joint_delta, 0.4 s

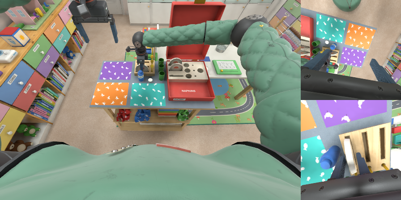R joints 83 20 -103 94 81 -74 166, 753 63 835, 0 0 -100, 100 -1 0, 30. L joints 92 55 -78 130 -80 100 -104, 578 203 1162, 0 0 -100, 0 100 0, 110. Torso joints 710. Base. Head 0 60. Camera 131 3 1452, 49 0 -87, 0 -100 0

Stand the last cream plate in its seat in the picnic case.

R500499500499501499499490 B500500500
